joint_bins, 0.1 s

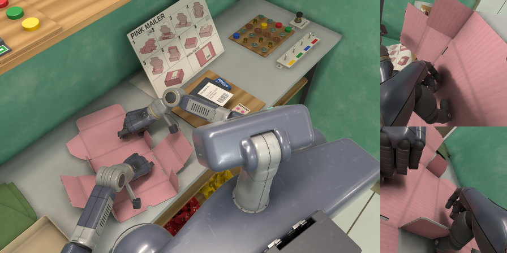R joints 22 56 -62 56 89 -53 -68, 625 -22 25, 24 22 -95, 21 94 27, 25, tips 14 19 106, 16 75 108, 6 44 74, -10 40 67, -22 39 59. L joints 45 51 -91 97 56 -49 -46, 493 41 -2, 43 2 -90, -8 100 -1, 22, tips 12 -21 105, 17 -73 105, 6 -44 73, -10 -41 65, -21 -39 59. Torso joints 549. Base. Camera -184 289 1117, 52 -36 -78, -58 -81 -1

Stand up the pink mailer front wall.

132 127 127 138 124 128 133 68 128 128 128 128 128 128 128 128 128 128 128 128 128 128 128 128 128 128 128 128 128 128 66 128 128 128 128 128 128 128 128 128 128 128 128 128 128 128 128 128 128 128
